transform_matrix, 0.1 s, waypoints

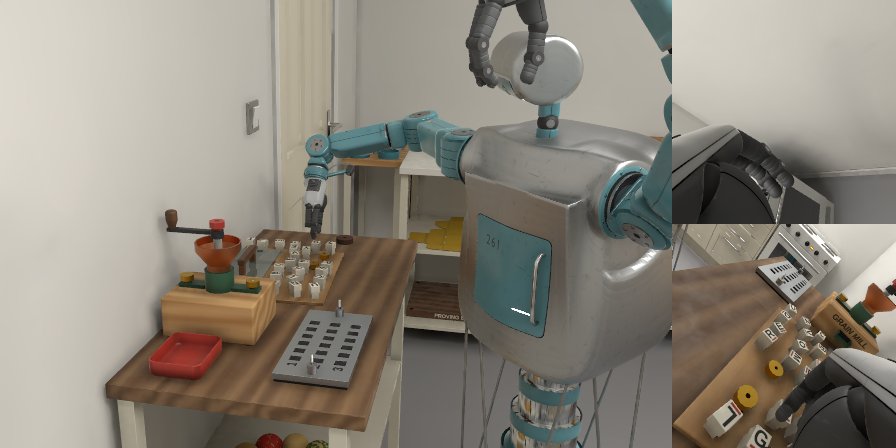R 244 -614 920, 0 0 -100, 65 76 0, 16, tips 15 25 124, 15 69 125, 6 43 74. L 451 300 1406, 0 0 -100, -100 0 0, 45, tips 15 -17 124, 21 -77 125, 4 -77 125. Base. Camera 985 899 1471, -45 -84 -30, -89 47 1
right matrix: -0.763 0.646 -0.002 0.244 0.646 0.763 0.000 -0.614 0.002 -0.002 -1.000 0.920; gripper: 0.016; thumb: 0.015 0.025 0.124; index: 0.015 0.069 0.125; middle: 0.006 0.043 0.074
left matrix: 0.001 -1.000 0.000 0.451 -1.000 -0.001 0.000 0.300 0.000 0.000 -1.000 1.406; gripper: 0.045; thumb: 0.015 -0.017 0.124; index: 0.021 -0.077 0.125; middle: 0.004 -0.077 0.125
base: 0.000 0.000 0.000

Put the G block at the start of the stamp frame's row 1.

right matrix: -0.757 0.653 0.003 0.244 0.653 0.757 -0.005 -0.614 -0.006 -0.002 -1.000 0.912; thumb: 0.015 0.024 0.124
left matrix: 0.001 -1.000 0.001 0.451 -1.000 -0.001 0.000 0.300 0.000 -0.001 -1.000 1.406; index: 0.021 -0.077 0.126
